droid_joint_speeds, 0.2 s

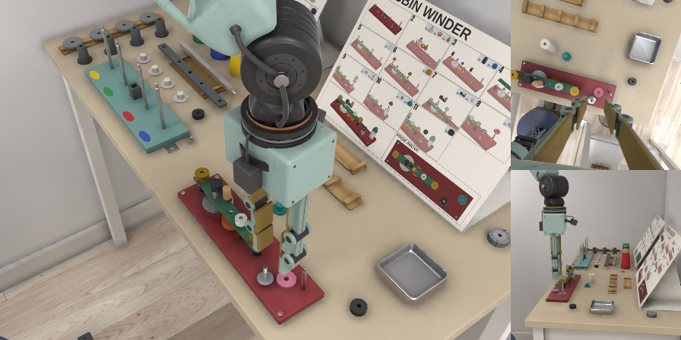R joints 35 36 102 0 42 -42, 660 -440 931, 0 0 -100, 13 -99 0, 44. Torso joints 57. Camera 358 -846 1602, 39 59 -71, 83 -56 -1

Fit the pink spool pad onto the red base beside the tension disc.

[-0.01, 0.05, -0.08, 0.00, 0.03, 1.40, 0.75, 0.000]
